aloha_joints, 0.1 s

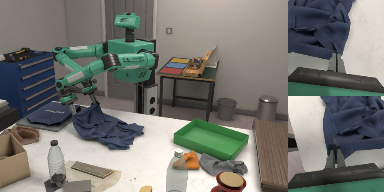R joints 88 29 -107 121 -92 52 -20, 406 12 948, -14 40 -91, 95 32 -1, 8. L joints 100 9 -122 77 -75 84 -9, 621 87 948, -13 34 -93, 94 33 -1, 2. Torso joints 690. Base. Camera 1420 1572 1687, -65 -67 -35, -72 69 2
[1.745, 0.163, -2.137, 1.352, -1.314, 1.461, -0.157, 0.02, 1.540, 0.513, -1.862, 2.104, -1.603, 0.907, -0.345, 0.07, 0.690, 0.000, 0.000, 0.000]

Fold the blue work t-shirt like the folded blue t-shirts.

[1.696, 0.077, -2.162, 1.246, -1.307, 1.453, -0.167, 0.01, 1.491, 0.582, -1.888, 2.085, -1.607, 0.868, -0.447, 0.03, 0.689, 0.000, 0.000, 0.000]
